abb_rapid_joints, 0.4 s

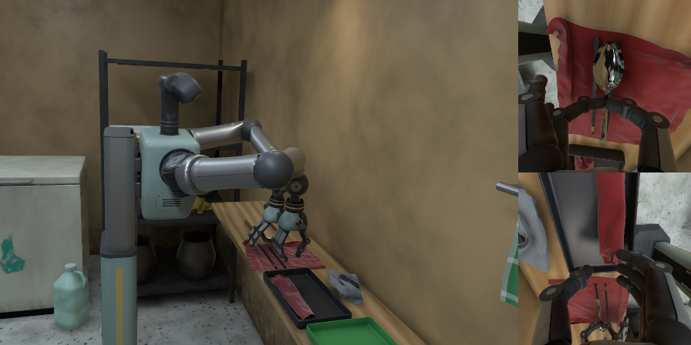R joints 119 60 -112 128 -84 12 -25, 414 -292 117, 0 0 -100, -100 -2 0, 34, tips 0 -27 145, 23 25 147, 0 25 147, -23 25 147. L joints 104 6 -109 100 -70 15 4, 440 -29 45, -8 -1 -100, 100 1 -8, 0, tips 0 10 129, 23 -86 141, 0 -6 131, -23 -86 141. Torso joints 710. Base. Camera -113 -1521 691, 30 93 -23, 95 -30 6
T_ROB_R: MoveAbsJ [118.5,60.3,-112.5,128.4,-83.7,12.3,-25.0], vmax, fine, tool0;
T_ROB_R: g_MoveTo 34.4;
T_ROB_R: Set_thumb [0.0,-27.0,145.2];
T_ROB_R: Set_index [23.0,25.4,146.8];
T_ROB_R: Set_middle [0.0,25.1,147.2];
T_ROB_R: Set_ring [-23.0,25.3,146.8];
T_ROB_L: MoveAbsJ [103.8,6.0,-108.8,99.9,-69.8,15.1,4.2], vmax, fine, tool0;
T_ROB_L: g_MoveTo 0.0;
T_ROB_L: Set_thumb [0.0,10.3,128.9];
T_ROB_L: Set_index [23.0,-86.5,140.8];
T_ROB_L: Set_middle [0.0,-5.5,131.0];
T_ROB_L: Set_ring [-23.0,-85.9,141.3];
Set_torso [710.4];
Set_base [0.0,0.0,0.0];

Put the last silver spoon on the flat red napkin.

T_ROB_R: g_MoveTo 34.6;
T_ROB_R: Set_thumb [0.0,-26.8,145.2];
T_ROB_R: Set_index [23.0,25.1,146.7];
T_ROB_R: Set_middle [0.0,25.2,147.2];
T_ROB_R: Set_ring [-23.0,25.4,146.7];
T_ROB_L: MoveAbsJ [102.2,3.8,-109.3,98.6,-69.3,13.9,4.9], vmax, fine, tool0;
T_ROB_L: Set_thumb [0.0,6.3,125.8];
T_ROB_L: Set_index [23.0,-86.3,140.9];
T_ROB_L: Set_middle [0.0,-1.5,129.0];
T_ROB_L: Set_ring [-23.0,-85.8,141.4];
Set_base [0.0,0.2,0.0];
